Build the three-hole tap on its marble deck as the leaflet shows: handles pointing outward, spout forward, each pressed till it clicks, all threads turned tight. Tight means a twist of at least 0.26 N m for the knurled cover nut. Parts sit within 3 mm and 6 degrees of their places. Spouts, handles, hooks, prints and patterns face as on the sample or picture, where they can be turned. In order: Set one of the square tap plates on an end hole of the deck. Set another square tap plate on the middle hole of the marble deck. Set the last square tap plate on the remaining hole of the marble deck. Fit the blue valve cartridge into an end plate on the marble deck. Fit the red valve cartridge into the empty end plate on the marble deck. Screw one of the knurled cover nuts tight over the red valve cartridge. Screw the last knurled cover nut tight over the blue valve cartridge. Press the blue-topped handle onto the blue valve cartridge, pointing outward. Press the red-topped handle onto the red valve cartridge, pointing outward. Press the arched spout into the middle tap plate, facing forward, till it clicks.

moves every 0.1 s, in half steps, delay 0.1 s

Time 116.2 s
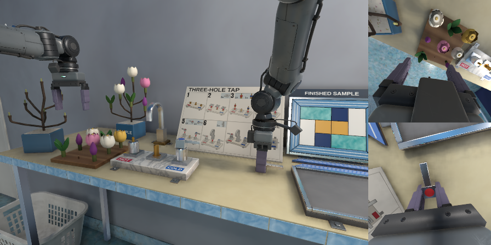C511 R563567394500600500462500408030e549451337 L398522424500600500600500492094e372471337

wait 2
R496484501500502500500
R491470506500508500500
R474466524500520500500
R451470541500532502500e478518501
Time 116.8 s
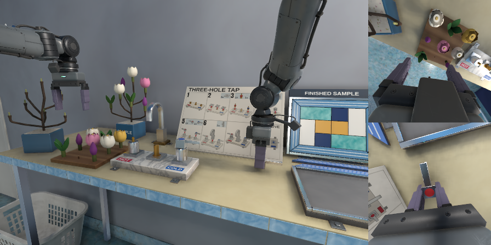C511 R562563395501600500458500409030e550450335 L398522424500600500600500492094e372471337

R435476553500558502500
R432478555500582500500
R421476562500588500500
R410476566500584500500
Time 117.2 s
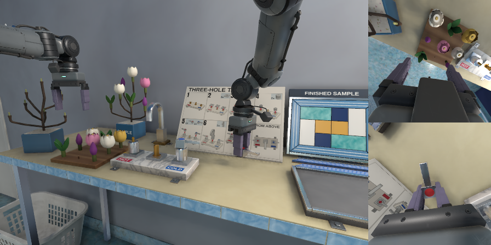C511 R548557407500600500420500440030e542456336 L398522424500600500600500492094e372471337

R401476562500584500500
R396474557500586500500
R393474545500588500500
R389474536500588500500
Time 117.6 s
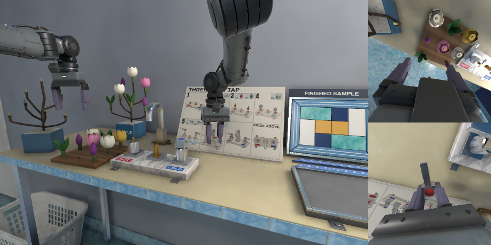C511 R525552420500600500400500501030e525464341 L398522424500600500600500492094e372471337

R387474524500588500500
R385472516500590500500
R385472508500590500500
R383474498500588500500
